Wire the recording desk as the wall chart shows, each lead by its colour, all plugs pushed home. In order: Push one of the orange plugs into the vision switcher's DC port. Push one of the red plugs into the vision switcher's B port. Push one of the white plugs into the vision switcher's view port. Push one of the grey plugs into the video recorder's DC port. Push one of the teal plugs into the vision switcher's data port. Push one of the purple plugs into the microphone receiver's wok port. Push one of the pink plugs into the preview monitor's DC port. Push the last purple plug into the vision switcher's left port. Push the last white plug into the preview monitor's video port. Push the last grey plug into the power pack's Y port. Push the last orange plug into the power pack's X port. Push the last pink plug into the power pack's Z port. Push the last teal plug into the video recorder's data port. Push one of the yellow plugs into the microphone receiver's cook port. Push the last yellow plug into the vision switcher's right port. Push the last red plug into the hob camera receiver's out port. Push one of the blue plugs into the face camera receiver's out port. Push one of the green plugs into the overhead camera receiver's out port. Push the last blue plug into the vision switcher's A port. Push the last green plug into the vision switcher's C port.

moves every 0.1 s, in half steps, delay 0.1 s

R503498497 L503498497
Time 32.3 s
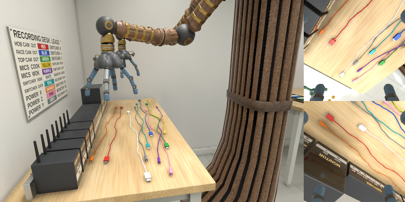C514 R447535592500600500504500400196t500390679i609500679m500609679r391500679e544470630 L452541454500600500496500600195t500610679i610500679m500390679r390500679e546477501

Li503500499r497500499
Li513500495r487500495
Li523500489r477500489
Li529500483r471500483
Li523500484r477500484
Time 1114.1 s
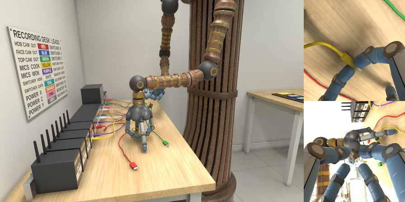C514 R494563533456516412569569478030t500476679i525500679m500525679r475500679e532499685 L482606465500600500598500522006t500512662i615500677m499487662r385500677e578525504

L504522500t500496497i499500501m501507496
L504522500t500499499i499499501m500502499
Lt500501500m500499500
Lt500501500
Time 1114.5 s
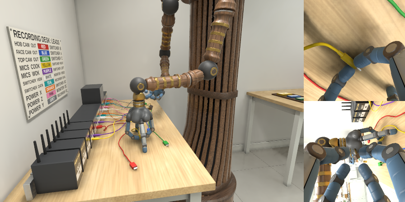C514 R494563534456515412569569478030t500476679i525500679m500525679r475500679e531499685 L482607465499600500597501522006t500512662i617501676m499486663r384501676e578525504

Lt500502499m500498499
Lt500503500m500497500
Lt500506500i506498497m500494500r495498498
Lt500507501i515497493m501494501r484498492
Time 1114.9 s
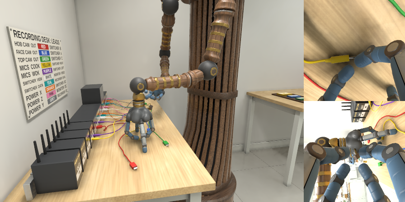C514 R494563534456515412569569478030t500476679i525500679m500525679r475500679e531499685 L482607464499600500597501522011t500515661i617502676m499484662r384502676e578525504

Li518497490r478498488
Li524499483r479499486
Li519500485r485499489
Li515500486r485500486
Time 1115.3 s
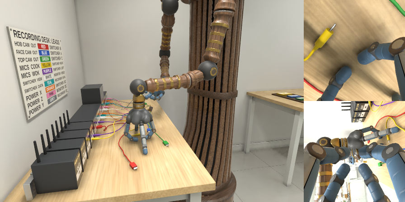C514 R494563533456516412569569478030t500476679i525500679m500525679r475500679e532499685 L482610464500600500597500522023t500521662i637499665m500479663r362500664e578525504

Li504500496r493500493
Lt500501501i499501501r501501501
hold
Li500501500m500499501
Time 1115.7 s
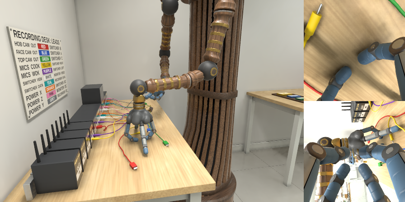C514 R494563533456516412569569478030t500476679i525500679m500525679r475500679e532499685 L482610465500600500597500522023t500521662i647500657m500479663r354500658e578525504

Li499500500
hold
Li501500499
Li505500496
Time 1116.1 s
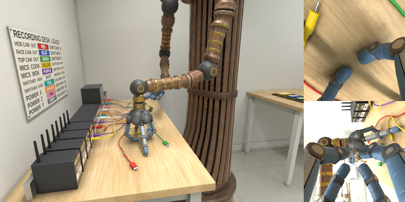C514 R494563533456516412569569478030t500476679i525500679m500525679r475500679e532499685 L482610465500600500597500522023t500522663i642500661m500479663r354500657e578525504

Li505500496
Lm500498501
hold
hold
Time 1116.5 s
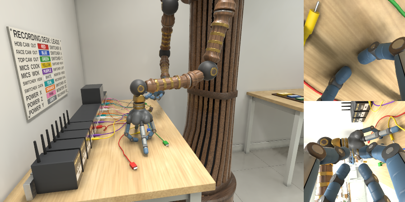C514 R494563533456516412569569478030t500476679i525500679m500525679r475500679e532499685 L482610465500600500597500522024t500522663i645500659m500478663r354500657e578525504

hold
L503486499m500499500
L503470499
L502460501
L502458501m500501500
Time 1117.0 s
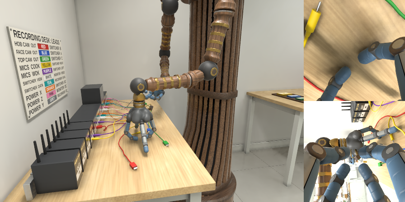C514 R494563533456516412569569478030t500476679i525500679m500525679r475500679e531499685 L482607465500600499597501522025t500522663i645500659m500477663r354500657e579525504

L502456501500494500500
L502458504500488500500
L502472511503478499500
L502490516503468499500
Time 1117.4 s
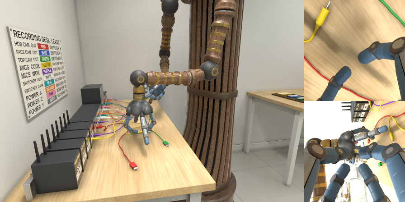C514 R494563533456516412569569478030t500476679i525500679m500525679r475500679e531499685 L483598465499600499596501527024t500522663i645500659m500478663r354500657e580525504

L504498517500464500500
L504500517500464500500
L504500517500464500500
L505500518500464500500
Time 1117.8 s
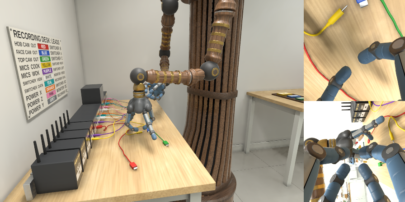C514 R494563533456516412569569478030t500476679i525500679m500525679r475500679e531499685 L483597469500600500586500551024t500522663i645500659m500478663r354500657e581526505

L505498518500464500500
L504498517502464501500
L504500517502464501500
L504500517500464500500
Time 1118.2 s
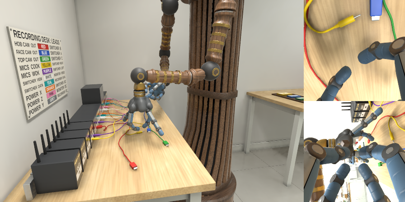C514 R494563533456516412569569478030t500476679i525500679m500525679r475500679e531499685 L483596473500600500569500573024t500522663i645500659m500478663r354500657e582526506

L504500517500464500500
L504500517500464500500
L505498518502464501500
L505498518502466501500
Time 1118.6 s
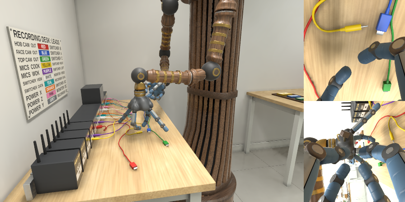C514 R494563533456516412569569478030t500476679i525500679m500525679r475500679e531499685 L483597477500600499546501589024t500522663i645500659m500478663r354500657e583526506

L505500518500466500500
L504500517500464500500
L505500515500464500500
L504500517500464500500
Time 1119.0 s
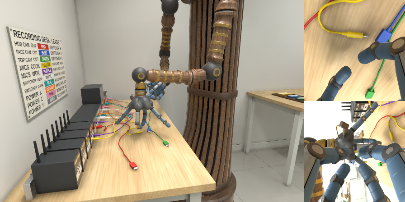C514 R494563533456516412569569478030t500476679i525500679m500525679r475500679e532499685 L484597481500600500520500598024t500522663i645500659m500478663r354500657e585526507

L505498518500464500500
L505498518502464501500
L504500517502464501500
L504500517500464500500
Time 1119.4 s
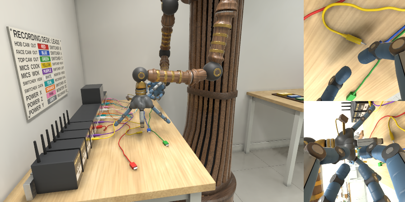C514 R494563533456516412569569478030t500476679i525500679m500525679r475500679e532499685 L484597484500600500491500600024t500522663i645500659m500478663r354500657e586527507

L504498517500464500500
L504498517500464500500
L505500518500464500500
L505500518500466500500
